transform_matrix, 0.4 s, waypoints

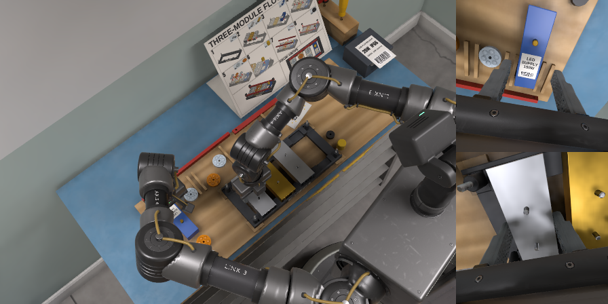R 462 71 54, 0 0 -100, -19 -98 0, 56. L 598 271 113, 0 0 -100, 13 99 0, 57. Base. Camera 66 467 1499, 34 -28 -90, -76 -64 -9
right matrix: 0.981 -0.194 -0.005 0.462 -0.194 -0.981 0.004 0.071 -0.006 -0.003 -1.000 0.054; gripper: 0.056
left matrix: -0.992 0.129 -0.002 0.598 0.129 0.992 0.004 0.271 0.003 0.004 -1.000 0.113; gripper: 0.057
base: 0.000 0.000 0.000

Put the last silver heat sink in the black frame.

right matrix: 0.981 -0.194 -0.005 0.462 -0.194 -0.981 0.003 0.070 -0.005 -0.002 -1.000 0.060; gripper: 0.067
left matrix: -0.992 0.129 -0.002 0.598 0.129 0.992 0.004 0.270 0.003 0.004 -1.000 0.113
